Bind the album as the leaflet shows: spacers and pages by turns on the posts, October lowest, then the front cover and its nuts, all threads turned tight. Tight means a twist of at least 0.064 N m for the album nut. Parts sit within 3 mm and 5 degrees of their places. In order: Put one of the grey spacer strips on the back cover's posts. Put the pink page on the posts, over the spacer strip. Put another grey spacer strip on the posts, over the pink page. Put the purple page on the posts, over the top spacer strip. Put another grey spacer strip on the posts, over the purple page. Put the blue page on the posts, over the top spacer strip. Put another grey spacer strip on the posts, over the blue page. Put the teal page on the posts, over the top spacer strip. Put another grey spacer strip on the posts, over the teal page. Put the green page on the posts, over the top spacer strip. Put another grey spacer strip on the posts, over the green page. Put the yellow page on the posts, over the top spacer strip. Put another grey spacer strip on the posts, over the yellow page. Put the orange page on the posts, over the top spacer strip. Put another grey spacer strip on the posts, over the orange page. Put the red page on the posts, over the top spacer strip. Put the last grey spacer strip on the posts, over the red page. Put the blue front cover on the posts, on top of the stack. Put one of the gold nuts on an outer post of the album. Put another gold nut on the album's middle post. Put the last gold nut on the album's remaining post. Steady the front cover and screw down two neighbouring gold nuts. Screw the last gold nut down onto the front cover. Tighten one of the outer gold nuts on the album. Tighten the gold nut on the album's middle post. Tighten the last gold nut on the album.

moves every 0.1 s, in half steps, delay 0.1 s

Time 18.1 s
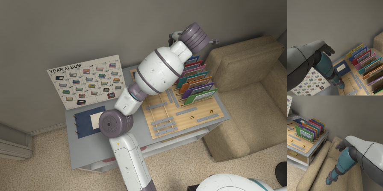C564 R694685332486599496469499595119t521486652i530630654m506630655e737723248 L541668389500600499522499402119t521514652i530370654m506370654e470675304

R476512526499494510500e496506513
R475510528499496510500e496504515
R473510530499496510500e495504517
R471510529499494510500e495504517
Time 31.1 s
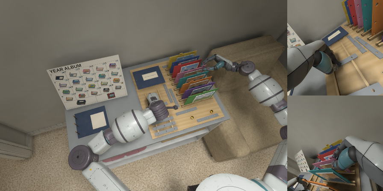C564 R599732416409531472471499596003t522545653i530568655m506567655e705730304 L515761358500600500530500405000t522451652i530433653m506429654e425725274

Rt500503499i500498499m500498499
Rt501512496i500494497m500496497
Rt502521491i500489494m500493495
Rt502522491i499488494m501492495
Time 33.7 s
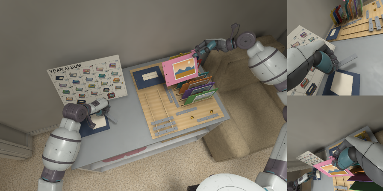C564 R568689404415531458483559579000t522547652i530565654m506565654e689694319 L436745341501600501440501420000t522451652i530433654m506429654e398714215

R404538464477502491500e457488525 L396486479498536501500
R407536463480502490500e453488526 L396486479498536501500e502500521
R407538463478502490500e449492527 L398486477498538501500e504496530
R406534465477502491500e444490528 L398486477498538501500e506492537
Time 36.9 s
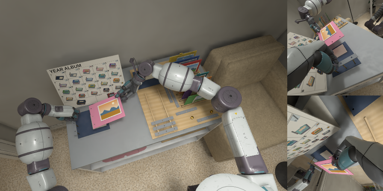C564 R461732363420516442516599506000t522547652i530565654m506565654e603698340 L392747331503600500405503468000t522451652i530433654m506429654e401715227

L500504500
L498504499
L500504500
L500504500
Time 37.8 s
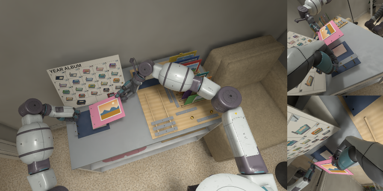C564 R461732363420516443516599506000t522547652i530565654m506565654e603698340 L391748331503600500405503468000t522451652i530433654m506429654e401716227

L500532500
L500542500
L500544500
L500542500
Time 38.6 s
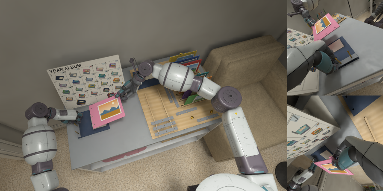C564 R461732363420516443516599506000t522547652i530565654m506565654e603698340 L391762331503600500405503468000t522451652i530433654m506429654e401720225

L500502500
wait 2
Lt501495498
Lt500500499i500499500m500500499
Lt500505501i500494501m500498500
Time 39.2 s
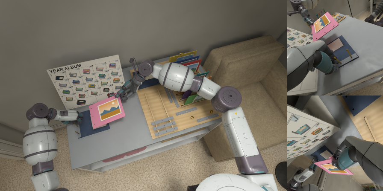C564 R461732363420516443516599506000t522547652i530565654m506565654e603698340 L391763331503600500405503468000t522451652i530433654m506429654e401721225

Lt499507501i500492501m500496500
hold
hold
L500490500
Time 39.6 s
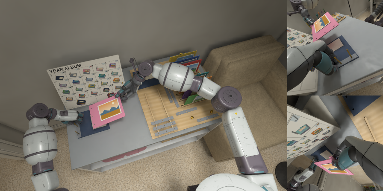C564 R461732363420516443516599506000t522547652i530565654m506565654e603698340 L391763331503600500405503468011t521457653i530426654m506426654e401721225

L500468500
L500442500e499478504
L500420500e500472508
L493422496500492500500e498476499
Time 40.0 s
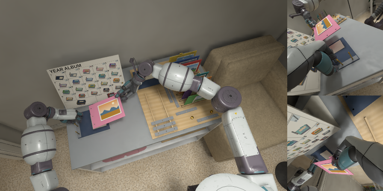C564 R461732363420516442516599506000t522547652i530565654m506565654e603698340 L391757331503600500405503468013t521458653i530425654m506425654e401719226

L481444493500478500500e495482482
R488502497 L470470487498468499500
R467502491 L466486486500464500500
R444508484499500502500 L465496486499464502500
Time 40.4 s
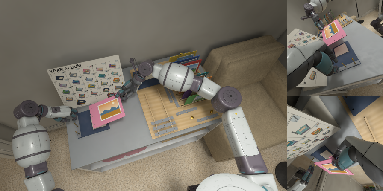C564 R461732363420516443516599506000t522547652i530565654m506565654e602698340 L388744330503600500411502455013t521458653i530425654m506425654e400715223

R422510476499502504500e432510489 L465496486499462502500
R410512472497502503500e422510482 L465496486501462502500
R406514471497502503500e413510477 L467494484502462501500
R418518474 L467494484502464501500
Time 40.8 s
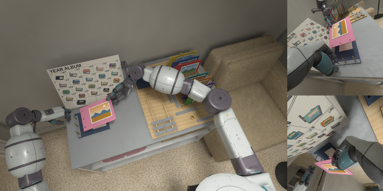C564 R446734358420515442515599505000t522547652i530565654m506565654e589700337 L381744327502600500426501432013t521458653i530425654m506425654e398714213

R441526481499502504500 L468496487501466502500
R467528491 L474496488499470502500
R488524499 L481496493500474500500
R499514502 L485496494502482501500
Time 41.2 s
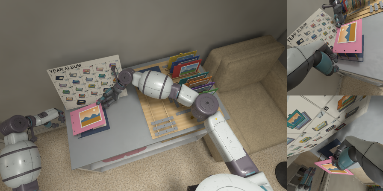C564 R432739354419513442513599504000t522547652i530565654m506565654e576704333 L374743324501600499446500416013t521458653i530425654m506425654e397712205

R502508501500502500500 L489498495501488502500
L495500496
L498500499500498500500
hold
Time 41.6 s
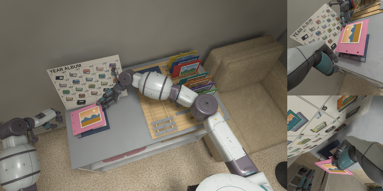C564 R432741354419513443513599504000t522547652i530565654m506565654e576705333 L372742323500600500454500411013t521458653i530425654m506425654e397712202

hold
hold
hold
R500504500
R499510502
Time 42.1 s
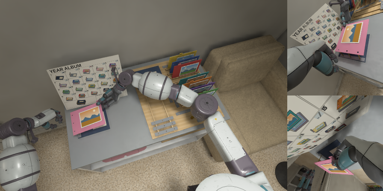C564 R432741354419513443513599504000t522547652i530565654m506565654e576705333 L371742323501600500455500411013t521458653i530425654m506425654e397712202

R499512502
R499510502
hold
R500502500
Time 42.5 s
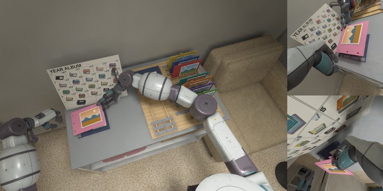C564 R432744355419513443513599504000t522547652i530565654m506565654e576707333 L371742323501600500455500411013t521458653i530425654m506425654e397712202

R500504500
R500506500
R500506500
R500506500
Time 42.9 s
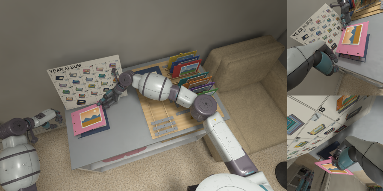C564 R432744355419513443513599504000t522547652i530565654m506565654e576707333 L371742323501600500455500411013t521458653i530425654m506425654e397712202

hold
hold
hold
R500514500501500496500
R498528499502500492500
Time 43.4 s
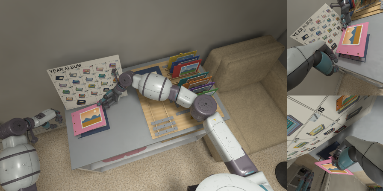C564 R432745355419513443513599504000t522547652i530565654m506565654e576708333 L371742323501600500455500411013t521458653i530425654m506425654e397712202

R497534497503500490500e485518494
R497532497503500490500
R498528499502500492500
R500518500
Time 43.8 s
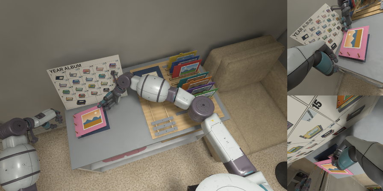C564 R432752355420519444519598506000t522547652i530565654m506565654e573711332 L371742323501600500455500411013t521458653i530425654m506425654e397712202

R500510500501500498500
hold
hold
hold
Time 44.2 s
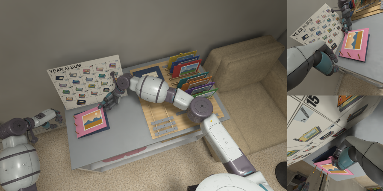C564 R432755355420521444521598506000t522547652i530565654m506565654e572711331 L371742323501600500455500411013t521458653i530425654m506425654e397712202

Rt501511496i500494497m500496498
Rt501500500i500499500m500499500
Rt500499500i500501500m500501500
Ri500501500
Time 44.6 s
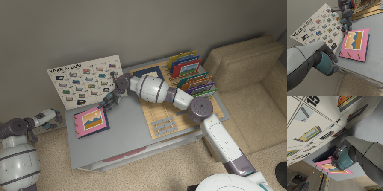C564 R432755355420521444521598506000t522545653i530566654m506566655e572711331 L371742323501600500455500411013t521458653i530425654m506425654e397712202

R500500500i500501500m500501500
Rt500500499i500501500m500501500
Rt500496500i500504500m500504500
Rt500496500i500505500m500505500
Rt500497500i500503500m500503499
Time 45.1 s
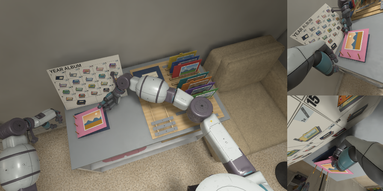C564 R432755355420521444521598506006t522543652i530569654m506569655e572711331 L371742323501600500455500411013t521458653i530425654m506425654e397712202

Rt500501500
R501502498503500497500t500502500m500499500 L510500501500498500500
R501502498509500492500t500502500 L531500501500496500500
R501504496513498485500 L556500501500494500500
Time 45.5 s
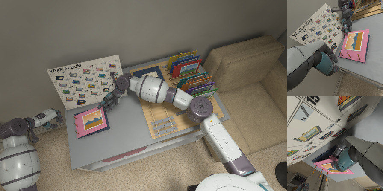C564 R432755355420523444523597508008t522543652i530571654m506571654e572711331 L373742323501600500456500410013t521458653i530425654m506425654e397712201

R502506494516498480500t500501500e476476489 L578502504500494500500
R502508494522498475500 L594504506500492500500
R501508496524498474500e470472483 L604504509501490498500
R510508493521500477500e481480493 L608502508502490499500
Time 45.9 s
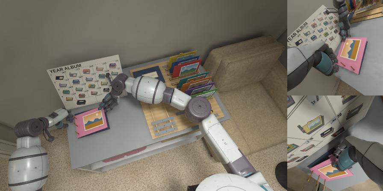C564 R432757354426542447537591521007t522544652i530571654m506571655e568705329 L390743324500600499461499408013t521458653i530425654m506425654e397711196

R525508493516500482500e507494504 L609504506502490499500
R540490491513498489500e536498519 L609502506501490498500
R547462488513498499500e560488530 L610502509501490498500
R561444490515496506500i500499500e588470535 L610502509501490498500
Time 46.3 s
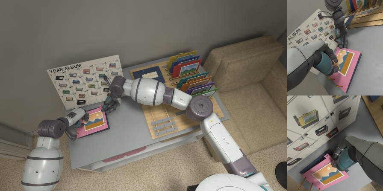C564 R439757352432556453546583532007t522544652i530571654m506571655e569703330 L413744326500600500468500405013t521458653i530425654m506425654e397710192

R582446496516494511500t500499500i500501500m500502500e618466538 L610502507501490498500
R599454501517492513500i500502501m500503500e635472537 L609504506500490500500
R606462507517490513500t500498501i500503501m500503500e635478528 L608504508500490500500e498502530
R606466507517490513500i500502500m500502500e636484520 L607504510501490498500
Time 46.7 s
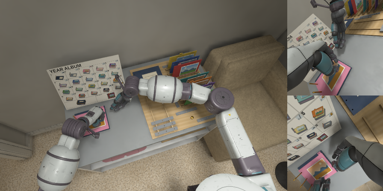C564 R456747352429556457538581544009t522543652i530573655m506573654e593697338 L437745327500600500476500403013t521458653i530425654m506425654e397711195

R606466507517492513500e630484512 L608502508501492498500
R606466507517492513500i500501500e632490504 L609504506500492500500
R606468507517492513500e628490497 L608504508500490500500
R605468509518492511500 L608504508501490498500
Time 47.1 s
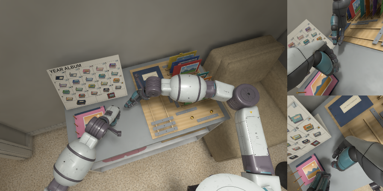C564 R479740353426555461527578557012t522542653i530574655m506574654e621693341 L460745329500600500483500402013t521458653i530425654m506425654e397712205

R605466509518492511500 L608504508501490498500
R606468507517492513500e623504477 L609504506500490500500
R606468507517492513500e625504469 L610504507500490500500
R606466507517492513500e621510464 L610502509500490500500
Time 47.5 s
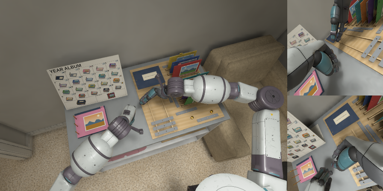C564 R501732355423553464517571568012t522542653i530575655m506574654e648692337 L483746331501600500490500400013t521458653i530425654m506425654e400715222

R606468507518492511500e620514457 L610504509500490500500
R605470511520492512500e616514450 L608504508500490500500e542508614
R606468514519492514500e612516445 L609504506498490499500e549504614
R605468518517492513500e607520439 L610504507498490499500e558504616
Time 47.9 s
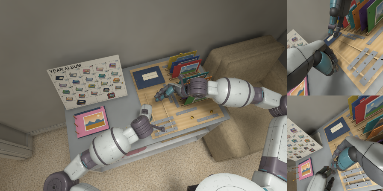C564 R524725357420550468507561579012t522542653i530575655m506574654e674694328 L506747332501600500498500400013t521458653i530425654m506425654e407718245

R604466523517492513500e599522437 L610502507500490500500e568504617
R602468527517492513500e591522435 L609504506500490500500e574504613
R601470533517492513500e585524435 L609504506500490500500e583502611
R600470535519494514500e577522435 L608504508500490500500e592500607
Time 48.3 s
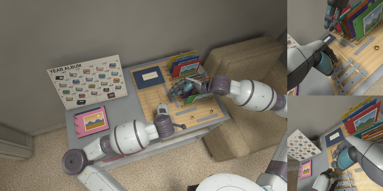C564 R546718362417547469497551586012t522542653i530575655m506574654e695698315 L529748334502600500506500400013t521458653i530425654m506425654e421719269

R600468535519494514500e570522437 L610504507500490500500e598498601
R600466535519492514500e562522437 L610504507500490500500e602490594
R602468537517492513500e556520441 L610504507500492500500e599454582
R602470537517494513500e548520441 L609504506500492500500e598420574
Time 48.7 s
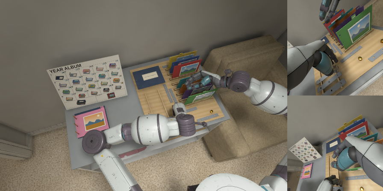C564 R567711370415543471487537592012t522542653i530575655m506574654e710703301 L553749335502600500514499401013t521458653i530425654m506425654e441718291

R600468535519494514500e543518444 L609502506500490500500e602410566
R600470535519494514500e538516448 L609504506500490500500e610418559
R600470537519494514500e532514455 L609506506500490500500e615422549
R600470537517492513500e526514462 L604508507500490500500e613448543
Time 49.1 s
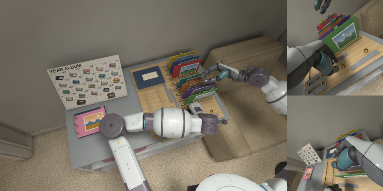C564 R588704377412538472480523595012t522542653i530575655m506574654e720707289 L576750337501600500521500402013t521458653i530425654m506425654e463701306

R600470535517492513500e520512466 L600512506501490498500e609458535
R598478536519494514500 L582520505501492498500e589462523
R598490536519494514500 L553526503502494499500e560486515
R583524530516494511500 L527528501501494498500e533508509
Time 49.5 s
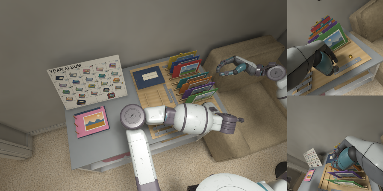C564 R610698385410533472473507596012t522542653i530575655m506574654e724709282 L595753338501600500528500404013t521458653i530425654m506425654e486690313

R555568520510496507500 L508526500
R526596512505498504500 L502516501
R509606505 L500508500
R501594498
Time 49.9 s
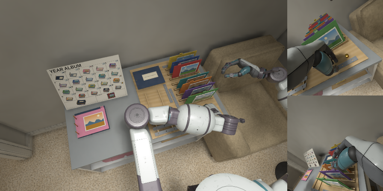C564 R620712389409531472471499596012t522542653i530575655m506574654e726714278 L597758339502600500530499405013t521458653i530425654m506425654e491692315

R499574498
R501552498
R500536500 L498500499
R500522500e499498502
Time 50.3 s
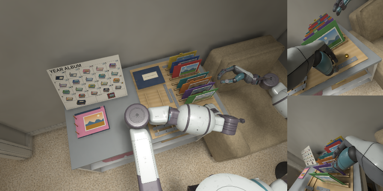C564 R620727388409531472471499596012t522542653i530575655m506574654e727718276 L597758338502600500530499405013t521458653i530425654m506425654e491692315

hold
hold
hold
hold
hold
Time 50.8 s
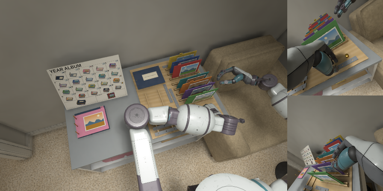C564 R620729388409531472471499596012t522542653i530575655m506574654e727717276 L597758338502600500530499405013t521458653i530425654m506425654e490693315

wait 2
R489504495 L498514499501498502500
R476510489 L496526499501498504500
R468514489 L498528499
R466512488 L498520501
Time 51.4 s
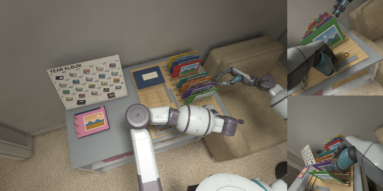C564 R617730387409531472471499596012t522542653i530575655m506574654e727718276 L597761338500600500531500405013t521458653i530425654m506425654e491694315

R468510489 L500510500
R472510490 L500504500
R479508492
R485506496 L500500500
